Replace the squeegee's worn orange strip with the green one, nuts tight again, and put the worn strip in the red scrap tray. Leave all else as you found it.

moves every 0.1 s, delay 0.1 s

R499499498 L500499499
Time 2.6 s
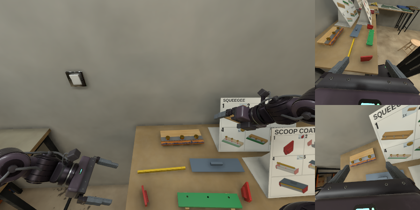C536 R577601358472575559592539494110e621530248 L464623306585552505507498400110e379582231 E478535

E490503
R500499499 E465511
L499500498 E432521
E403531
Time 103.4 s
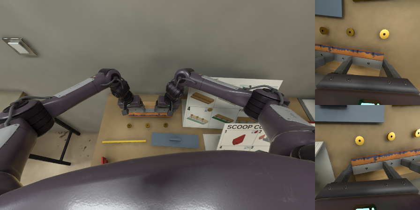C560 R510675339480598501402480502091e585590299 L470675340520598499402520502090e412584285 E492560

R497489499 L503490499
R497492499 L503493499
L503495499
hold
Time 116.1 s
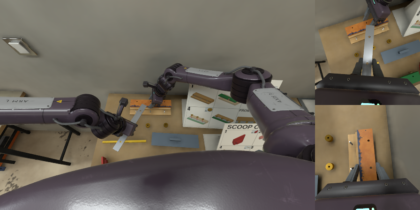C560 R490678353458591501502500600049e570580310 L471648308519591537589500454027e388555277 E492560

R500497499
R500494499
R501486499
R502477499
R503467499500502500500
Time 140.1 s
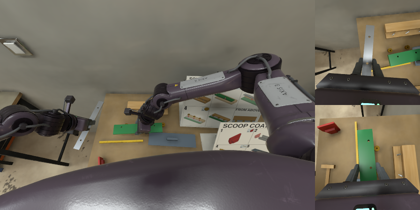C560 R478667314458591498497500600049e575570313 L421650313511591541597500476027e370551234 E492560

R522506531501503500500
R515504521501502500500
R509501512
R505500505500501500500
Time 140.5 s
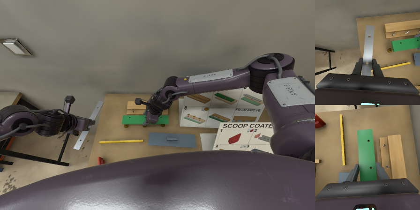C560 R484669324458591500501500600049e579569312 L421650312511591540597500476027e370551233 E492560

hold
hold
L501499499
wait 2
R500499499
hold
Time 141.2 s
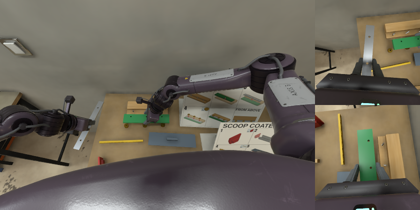C560 R484669324458591501501500600049e579570312 L421650313511591540597500476027e370551233 E492560

hold
hold
R502500502
R502501507
R501502514
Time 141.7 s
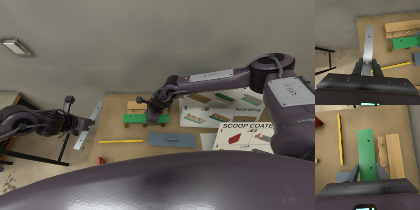C560 R485669326458591500501500600049e578570312 L421650313511591541597500476027e370551233 E492560

R501503520
R501505522
R501506522
R502507517
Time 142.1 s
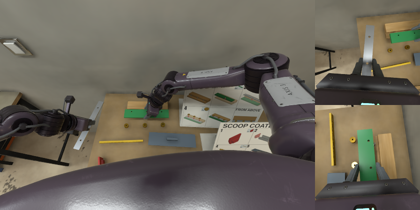C560 R485672336458591500501500600049e575570313 L421650313511591540597500476027e370551233 E492560

R502507510
R501508504
R501508501
R501507499
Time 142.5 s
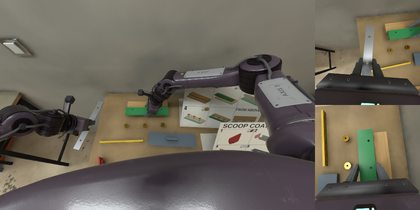C560 R485676339458591500501500600049e572572313 L421650312511591541597500476027e370551233 E492560

R501505499
R501503499
R501501499
R501500499
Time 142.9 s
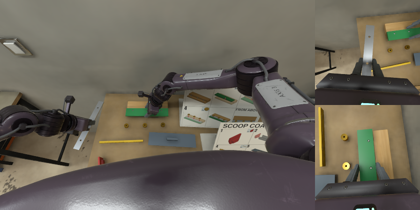C560 R485678339458591500501500600049e572573313 L421650312511591540597500476027e370551233 E492560

hold
hold
R502499499500500500510
hold
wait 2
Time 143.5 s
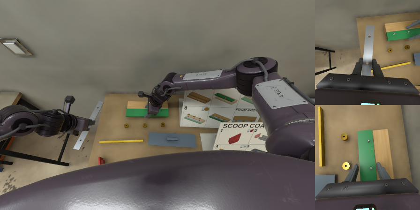C560 R485678339458591500501500600059e572573313 L421650312511591541597500476027e370551233 E492560

hold
hold
L502499499
R501498499 L506500500500503501500
R501496499 L513502502499507501500
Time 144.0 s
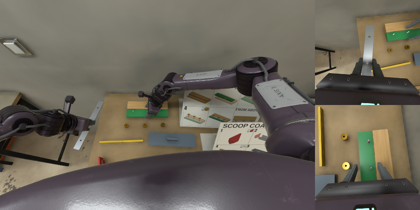C560 R485678339458591500501500600059e572573313 L422651313511591540597500474027e370551234 E492560

R501490499 L524506505497513502500
R502484499500500500478 L534509507496519503500
R508481495502499500500 L543511510497524503500
R515481488503499499500 L549512511497527502500
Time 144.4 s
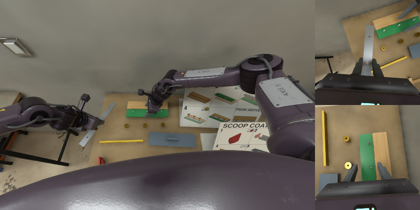C560 R486672338458591501501499600057e576570313 L436655316518593532586501448027e374553251 E492560

R523484480505499497500 L552513511497529501500e524504556
R531489474507498496500 L552513511498529500500e529505553
R536492470508497496500 L551512511499529499500e532505548
R539495467509497496500 L551512510500529498500
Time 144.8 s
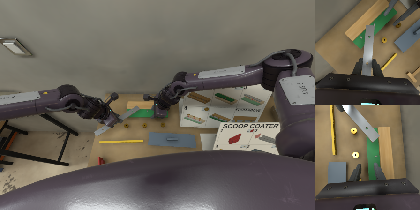C560 R498667327463592509497489599037e589565309 L458661321528594518555499416027e386555274 E492560

R540496467509498495500e531490485 L550512511501529497500
R539496468508498495500 L549512511501528496500
R534496472507498496500 L544511510502525495500
R529497476507498496500 L537509508502521496500
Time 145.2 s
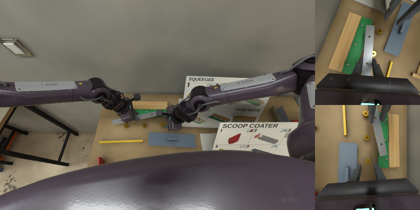C560 R514665314469593520493477597037e602561301 L480667326539592505515499401027e401559289 E492560

R520497482505498497500 L525506505502515497500
R511498488502499498500 L515502503501509498500
R504499494501500499500 L505501500
L500500499501501499500
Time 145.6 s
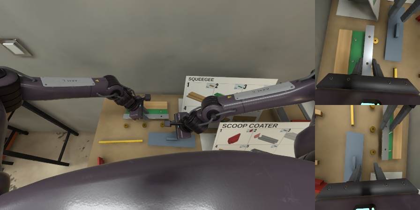C560 R520664309471593525491472596037e607561296 L487669328541591499499500400027e408561293 E492560

hold
hold
L499499499
hold
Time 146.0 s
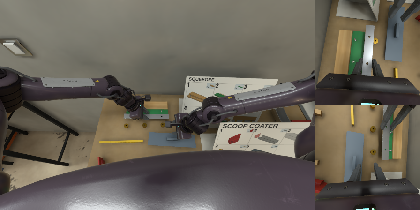C560 R521664309471593524491472596037e607561296 L488669328542591500498501400027e408561293 E492560

L498499499
R499500500 L497499499
hold
hold
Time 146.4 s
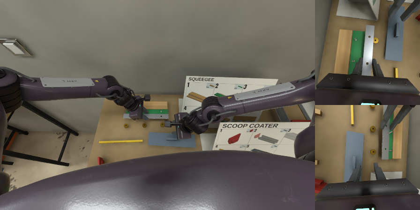C560 R521664309471593524491472596037e607561297 L487669328542591500498501400027e408561293 E492560

hold
L499500502
L500501505
L500503511
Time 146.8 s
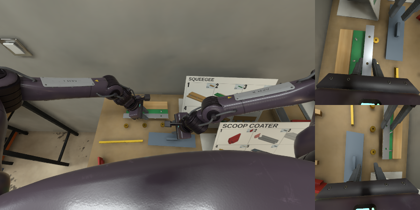C560 R521664309471593524491472596037e607561297 L487670330542591500498501400027e409561293 E492560

L500504517500499500500
L500505520
L500506520
L500506515
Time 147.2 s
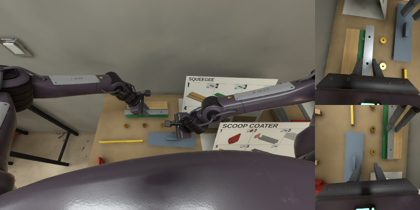C560 R521664309471593524491472596037e607561297 L487673338542591500499500400027e414564295 E492560

L500507510
L499507505
L499507501
L500506499
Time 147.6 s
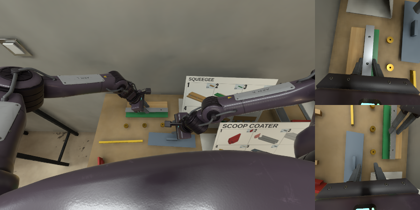C560 R521664309471593524491472596037e607561296 L487676341542591500499500400027e418566296 E492560

L500505498
L499503498
L499501499
hold
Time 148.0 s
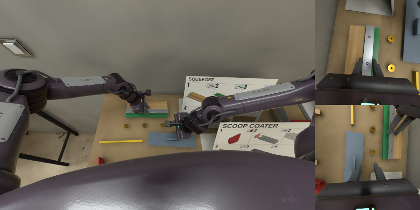C560 R521664309471593524491472596037e607561296 L487678341542591500499500400027e418567296 E492560

hold
hold
R497500500500498498500 L499499499500500500513
R495502503499494496500
R491504508498489492500
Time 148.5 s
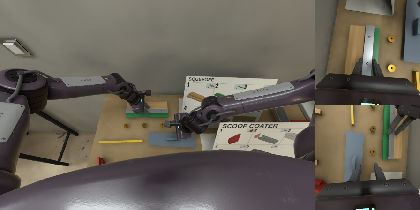C560 R520665309473593523488473595037e604561299 L487678341542591500499500400027e418567296 E492560

R487506511497485488500
R483509514495480485500 L499498499
R481510517493476484500 L499494499
R483508515493477486500 L499487499500499500500
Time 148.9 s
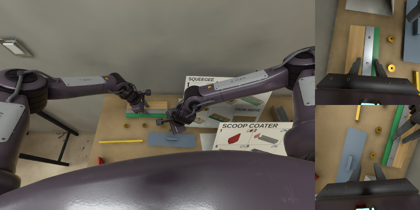C560 R514669315486598512459483590037e584560312 L487678341542591500499500400040e418567296 E492560

R486506511494481489500 L499482497499497500500
R491503507495487493500 L497481495495489501497
R495501504497493496500 L495483494491480503500
R498501502499497498500 L492489492486469504500
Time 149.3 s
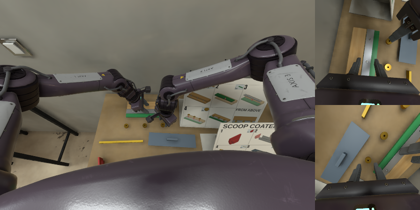C560 R509671320499600501436499577037e571560316 L487670340541591500512495401040e414563295 E492560

L489496491483459504500
L488500490481453504500
L487501490481451505500
L487501490482450505500
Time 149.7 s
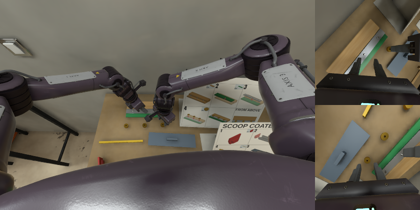C560 R509672321500600500435500576037e570560316 L481669337535594500569475432037e409568291 E492560

L487501489483450505500
L487501489485449505500e495509494
L487501490485449506500
L487501491486449506500
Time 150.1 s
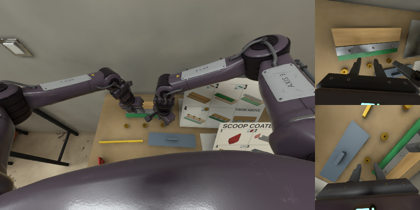C560 R509672321500600500435500576037e570560316 L475670333527596500596473507037e406572288 E492560

R501499499 L487501489488448505500
L487501489489448505500
L487501490490448505500
L487501490491448506500
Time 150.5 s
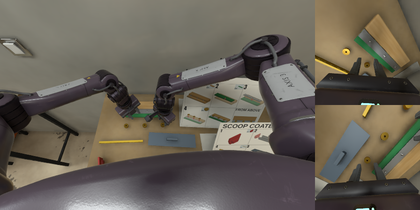C560 R509671321500600500435500576037e570560316 L469670329519598500562488578037e403578283 E492560

L486501490491447506500
L487501490493447505500e498507494
L487501489494447505500
L487500489495447505500
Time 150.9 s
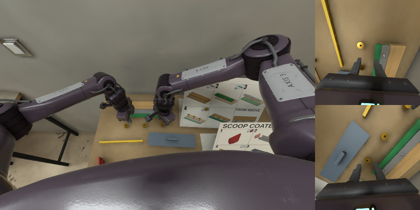C560 R509672321500600500435500576037e570560316 L463671325510599501486501599037e401582279 E492560

L488500490496448505500e498500499
L489501491498453505500e498491505
L490500493499459505500e499493504
L493500494499470503500e500495503
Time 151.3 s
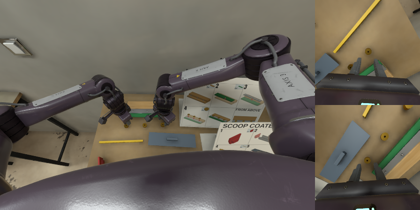C560 R509671321500600500435500576037e570560316 L458671321502600501422501563037e399580279 E492560

L496500496499482502500e500493504
L498499498500492501500e501495504
hold
hold
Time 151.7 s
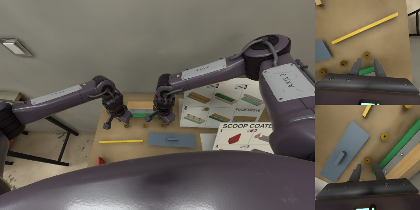C560 R509671321500600500435500576037e570560316 L456671320500600500409500542037e399578280 E492560

L501499499
hold
hold
L501499498
L502499498
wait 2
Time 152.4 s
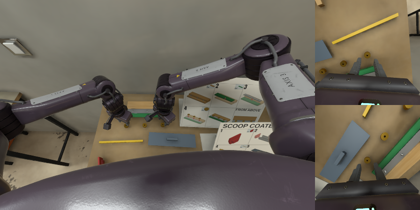C560 R509671321500600500435500576037e570560316 L457671320500600500410500543037e399578280 E492560

hold
R500505499 L500505499
R500511499 L500511499
R501518499 L500518498
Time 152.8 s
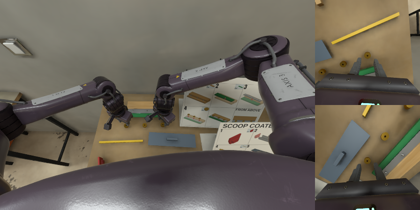C560 R509674321500600500435500576037e569561316 L456674320500600500410500543037e400579280 E492560

R500522499 L500522498
R501522499 L500522498
R501519499 L500518499
R500512499 L501512499
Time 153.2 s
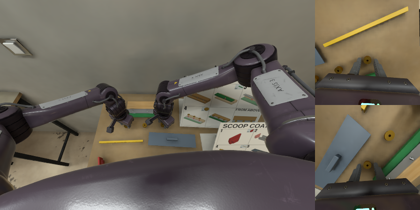C560 R509683321500600500435500576037e567567315 L456683319500600500410500543037e402583279 E492560

R500506498 L500506499
hold
R501500499
R501499499500500500475 L501499499500500500476
hold
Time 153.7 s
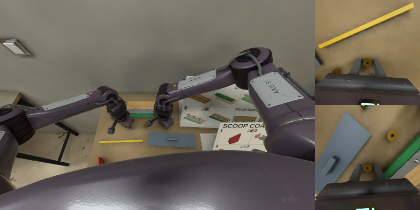C560 R509685321500600500435500576037e566568315 L456685320500600500410500543037e403584279 E492560

hold
hold
hold
hold
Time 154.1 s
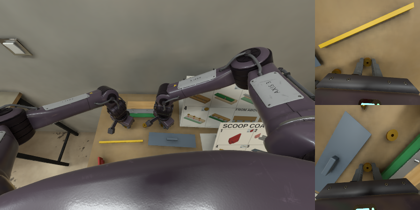C560 R509685321500600500435500576025e566568315 L456685320500600500410500543023e403584279 E492560

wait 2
R500498499 L500497499
R500495499 L500494499
R500487499 L500487499
R501480500 L501479500
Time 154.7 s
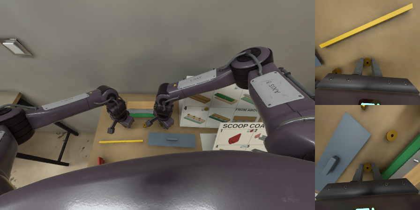C560 R509684320500600500435500576024e567567315 L456683319500600500410500543023e402583279 E492560

R500475504 L502473504
R499473509 L505472510e504487511
R499477519 L509477522
R498484529 L513485532
